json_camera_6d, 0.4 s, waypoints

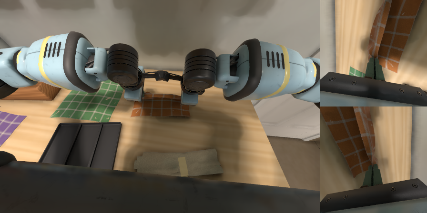R 100 -42 465, 5 20 98, 9 -98 19, 2. L -77 -54 471, 4 20 98, -9 98 -20, 2. Base. Head 5 55. Camera 428, 0 -57 -82
{"right": {"position": [0.100, -0.042, 0.465], "rotation": [-0.995, -0.078, 0.067, 0.089, -0.978, 0.190], "gripper": 0.002}, "left": {"position": [-0.077, -0.054, 0.471], "rotation": [0.995, 0.082, -0.061, -0.092, 0.976, -0.197], "gripper": 0.002}, "base": [0.000, 0.000, 0.000], "head": [0.087, 0.961]}

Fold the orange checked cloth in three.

{"right": {"position": [0.098, -0.020, 0.461], "rotation": [-0.995, -0.080, 0.063, 0.085, -0.993, 0.083], "gripper": 0.002}, "left": {"position": [-0.080, -0.033, 0.468], "rotation": [0.995, 0.083, -0.060, -0.088, 0.992, -0.090], "gripper": 0.002}, "base": [0.000, 0.000, 0.000], "head": [0.087, 0.960]}
